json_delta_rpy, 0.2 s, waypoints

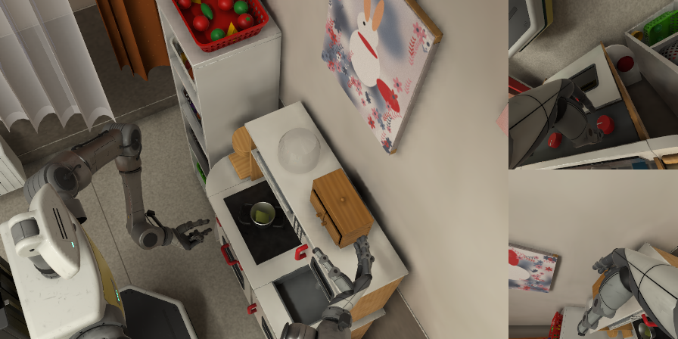R 649 -235 1211, 14 98 13, 93 -9 -36, 104, tips 9 -10 133, 25 112 135, 7 113 135, -11 113 131. L 450 217 572, 100 0 -1, 1 24 97, 22, tips 14 -24 134, 17 -78 136, 7 -48 68, -11 -46 60. Camera 283 -576 2450, 20 43 -88, 90 -43 -1

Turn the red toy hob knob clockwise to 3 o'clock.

{"right": {"position": {"x": -0.6, "y": 0.0, "z": 0.7}, "rotation": {"roll": 0.0, "pitch": -0.1, "yaw": 0.0}}, "left": {"position": {"x": -34.0, "y": -0.8, "z": 19.4}, "rotation": {"roll": -0.2, "pitch": -0.4, "yaw": -0.1}, "grip": 0.27, "thumb": {"thumb_x": -0.9, "thumb_y": 4.2, "thumb_z": -0.1}, "index": {"index_x": -0.4, "index_y": -3.5, "index_z": -0.1}, "middle": {"middle_x": 0.0, "middle_y": 0.6, "middle_z": 6.3}, "ring": {"ring_x": 0.0, "ring_y": 1.1, "ring_z": 6.3}}}
